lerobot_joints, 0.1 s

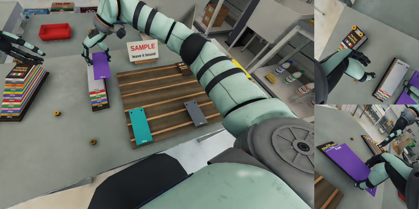R joints 91 34 -54 63 -103 89 113, 605 -13 103, -3 1 -100, 8 100 0, 54, tips 15 5 104, 18 72 106, 3 71 106. L joints 130 51 -128 69 -57 77 -111, 621 160 148, -18 -70 -69, -33 -62 71, 30, tips 13 -18 104, 20 -60 106, 5 -61 105. Torso joints 178. Base. Head -26 49. Camera 171 -33 427, 42 -29 -86, -42 -90 9
{"right_j1.pos": 91.0, "right_j2.pos": 34.2, "right_j3.pos": -53.9, "right_j4.pos": 63.2, "right_j5.pos": -103.5, "right_j6.pos": 88.6, "right_j7.pos": 113.0, "right_grip.pos": 66, "right_thumb_x.pos": 14.9, "right_thumb_y.pos": 5.2, "right_thumb_z.pos": 104.3, "right_index_x.pos": 17.9, "right_index_y.pos": 71.9, "right_index_z.pos": 105.8, "right_middle_x.pos": 3.4, "right_middle_y.pos": 70.9, "right_middle_z.pos": 105.7, "left_j1.pos": 130.0, "left_j2.pos": 51.0, "left_j3.pos": -127.8, "left_j4.pos": 69.3, "left_j5.pos": -57.4, "left_j6.pos": 77.0, "left_j7.pos": -111.5, "left_grip.pos": 37, "left_thumb_x.pos": 12.8, "left_thumb_y.pos": -18.1, "left_thumb_z.pos": 104.3, "left_index_x.pos": 19.7, "left_index_y.pos": -60.4, "left_index_z.pos": 105.6, "left_middle_x.pos": 5.3, "left_middle_y.pos": -60.8, "left_middle_z.pos": 105.3, "t1.pos": 177.6, "forward.pos": 0.0, "left.pos": 0.0, "turn_left.pos": 0.0, "pan.pos": -25.7, "tilt.pos": 48.8}

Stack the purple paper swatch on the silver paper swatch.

{"right_j1.pos": 93.4, "right_j2.pos": 28.3, "right_j3.pos": -54.7, "right_j4.pos": 55.7, "right_j5.pos": -103.9, "right_j6.pos": 87.0, "right_j7.pos": 112.0, "right_grip.pos": 48, "right_thumb_x.pos": 14.8, "right_thumb_y.pos": 16.0, "right_thumb_z.pos": 103.7, "right_index_x.pos": 17.9, "right_index_y.pos": 68.7, "right_index_z.pos": 105.8, "right_middle_x.pos": 3.6, "right_middle_y.pos": 64.2, "right_middle_z.pos": 104.6, "left_j1.pos": 130.0, "left_j2.pos": 51.0, "left_j3.pos": -127.8, "left_j4.pos": 69.3, "left_j5.pos": -57.4, "left_j6.pos": 77.0, "left_j7.pos": -111.4, "left_grip.pos": 37, "left_thumb_x.pos": 12.9, "left_thumb_y.pos": -17.2, "left_thumb_z.pos": 104.7, "left_index_x.pos": 19.6, "left_index_y.pos": -60.5, "left_index_z.pos": 105.6, "left_middle_x.pos": 5.2, "left_middle_y.pos": -60.9, "left_middle_z.pos": 105.3, "t1.pos": 177.7, "forward.pos": 0.1, "left.pos": 0.0, "turn_left.pos": 0.0, "pan.pos": -25.7, "tilt.pos": 48.8}
